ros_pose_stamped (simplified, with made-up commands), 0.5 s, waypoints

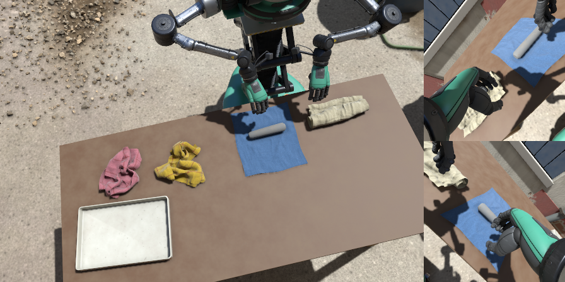R 439 -179 891, 1 1 -100, 97 25 1, 35, tips 15 22 124, 21 71 125, 4 72 125, -12 72 121, -28 75 109. L 441 45 894, -1 0 -100, -96 27 1, 35, tips 15 -22 124, 21 -71 126, 4 -72 125, -13 -72 122, -28 -74 109. Base. Camera 1146 -445 2154, -42 3 -91, 21 97 -7
right_pose: {position: {x: 0.4389, y: -0.1790, z: 0.8913}, orientation: {x: 0.611, y: 0.791, z: 0.005, w: 0.002}}
right_gripper: {position: 0.0347}
right_thumb: {thumb_x: 0.0149, thumb_y: 0.0219, thumb_z: 0.1242}
right_index: {index_x: 0.0210, index_y: 0.0715, index_z: 0.1250}
right_middle: {middle_x: 0.0041, middle_y: 0.0717, middle_z: 0.1249}
right_ring: {ring_x: -0.0123, ring_y: 0.0720, ring_z: 0.1213}
right_little: {little_x: -0.0280, little_y: 0.0747, little_z: 0.1088}
left_pose: {position: {x: 0.4408, y: 0.0454, z: 0.8936}, orientation: {x: 0.604, y: -0.797, z: -0.002, w: 0.002}}
left_gripper: {position: 0.0350}
left_thumb: {thumb_x: 0.0151, thumb_y: -0.0216, thumb_z: 0.1241}
left_index: {index_x: 0.0210, index_y: -0.0714, index_z: 0.1255}
left_middle: {middle_x: 0.0037, middle_y: -0.0718, middle_z: 0.1251}
left_ring: {ring_x: -0.0127, ring_y: -0.0720, ring_z: 0.1217}
left_little: {little_x: -0.0277, little_y: -0.0744, little_z: 0.1092}
base: {forward: 0.0000, left: 0.0000, turn_left: 0.000}

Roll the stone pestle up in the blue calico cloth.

right_pose: {position: {x: 0.4373, y: -0.2544, z: 0.8554}, orientation: {x: 0.612, y: 0.791, z: 0.004, w: 0.002}}
right_gripper: {position: 0.0350}
right_thumb: {thumb_x: 0.0151, thumb_y: 0.0221, thumb_z: 0.1242}
right_index: {index_x: 0.0210, index_y: 0.0716, index_z: 0.1250}
right_middle: {middle_x: 0.0041, middle_y: 0.0718, middle_z: 0.1248}
right_ring: {ring_x: -0.0123, ring_y: 0.0721, ring_z: 0.1212}
right_little: {little_x: -0.0279, little_y: 0.0749, little_z: 0.1088}
left_pose: {position: {x: 0.4411, y: -0.0734, z: 0.8565}, orientation: {x: 0.601, y: -0.799, z: 0.001, w: 0.001}}
left_gripper: {position: 0.0353}
left_thumb: {thumb_x: 0.0152, thumb_y: -0.0214, thumb_z: 0.1241}
left_index: {index_x: 0.0210, index_y: -0.0715, index_z: 0.1255}
left_middle: {middle_x: 0.0038, middle_y: -0.0724, middle_z: 0.1251}
left_ring: {ring_x: -0.0126, ring_y: -0.0721, ring_z: 0.1217}
left_little: {little_x: -0.0278, little_y: -0.0748, little_z: 0.1092}
base: {forward: -0.0001, left: 0.0000, turn_left: 0.000}
